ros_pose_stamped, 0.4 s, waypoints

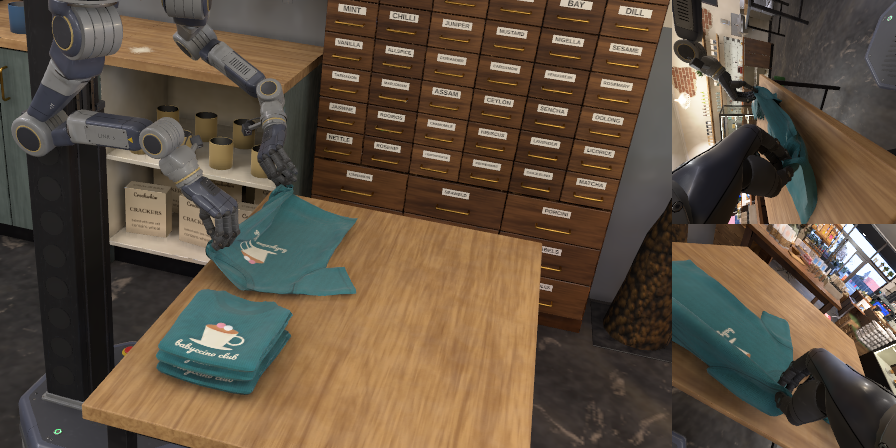R 332 -163 880, 2 0 -100, 100 1 2, 2, tips 16 42 121, 20 59 125, 4 59 124, -13 55 122, -28 56 109. L 358 194 874, 65 -14 -75, 20 98 0, 0, tips 17 -44 123, 21 -59 126, 5 -53 124, -12 -51 122, -28 -52 109. Base. Camera 884 -1492 1642, -20 87 -44, 96 27 9
right_pose: {position: {x: 0.3317, y: -0.1634, z: 0.8805}, orientation: {x: 0.704, y: 0.710, z: 0.007, w: 0.005}}
right_gripper: {position: 0.0018}
right_thumb: {thumb_x: 0.0157, thumb_y: 0.0422, thumb_z: 0.1215}
right_index: {index_x: 0.0201, index_y: 0.0592, index_z: 0.1247}
right_middle: {middle_x: 0.0039, middle_y: 0.0588, middle_z: 0.1245}
right_ring: {ring_x: -0.0128, ring_y: 0.0551, ring_z: 0.1219}
right_little: {little_x: -0.0279, little_y: 0.0564, little_z: 0.1094}
left_pose: {position: {x: 0.3575, y: 0.1937, z: 0.8745}, orientation: {x: 0.095, y: 0.930, z: -0.037, w: 0.354}}
left_gripper: {position: 0.0000}
left_thumb: {thumb_x: 0.0166, thumb_y: -0.0439, thumb_z: 0.1225}
left_index: {index_x: 0.0212, index_y: -0.0588, index_z: 0.1262}
left_middle: {middle_x: 0.0045, middle_y: -0.0526, middle_z: 0.1236}
left_ring: {ring_x: -0.0123, ring_y: -0.0506, ring_z: 0.1218}
left_little: {little_x: -0.0276, little_y: -0.0524, little_z: 0.1090}
base: {forward: 0.0000, left: 0.0000, turn_left: 0.000}

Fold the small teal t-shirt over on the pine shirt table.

right_pose: {position: {x: 0.3131, y: -0.1638, z: 0.8588}, orientation: {x: 0.704, y: 0.710, z: 0.007, w: 0.006}}
right_gripper: {position: 0.0000}
right_thumb: {thumb_x: 0.0170, thumb_y: 0.0561, thumb_z: 0.1154}
right_index: {index_x: 0.0199, index_y: 0.0482, index_z: 0.1207}
right_middle: {middle_x: 0.0046, middle_y: 0.0548, middle_z: 0.1230}
right_ring: {ring_x: -0.0127, ring_y: 0.0555, ring_z: 0.1218}
right_little: {little_x: -0.0278, little_y: 0.0564, little_z: 0.1094}
left_pose: {position: {x: 0.3402, y: 0.1944, z: 0.8585}, orientation: {x: 0.085, y: 0.937, z: -0.030, w: 0.339}}
left_thumb: {thumb_x: 0.0177, thumb_y: -0.0599, thumb_z: 0.1152}
left_index: {index_x: 0.0202, index_y: -0.0444, index_z: 0.1208}
left_middle: {middle_x: 0.0043, middle_y: -0.0504, middle_z: 0.1224}
left_ring: {ring_x: -0.0123, ring_y: -0.0505, ring_z: 0.1218}
left_little: {little_x: -0.0275, little_y: -0.0529, little_z: 0.1090}
base: {forward: 0.0000, left: -0.0003, turn_left: 0.000}
